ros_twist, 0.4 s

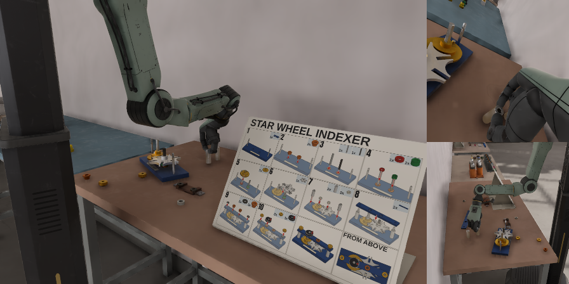R 472 280 46, 0 0 -100, 10 99 0, 5, tips 22 37 128, 24 71 131, 8 53 78, -14 49 71. Base. Camera -132 -821 442, 48 84 -27, 87 -50 -1

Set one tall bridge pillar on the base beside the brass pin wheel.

twist: {linear: {x: -0.080, y: 0.070, z: 0.086}, angular: {x: 0.00, y: 0.00, z: -0.38}}
gripper: {position: 0.000}
thumb: {thumb_x: 0.000, thumb_y: 0.000, thumb_z: 0.000}
index: {index_x: 0.000, index_y: 0.000, index_z: 0.000}
middle: {middle_x: 0.000, middle_y: 0.001, middle_z: -0.004}
ring: {ring_x: 0.000, ring_y: 0.005, ring_z: -0.007}
cmd_vel: {linear: {x: 0.000, y: 0.000}, angular: {z: 0.000}}
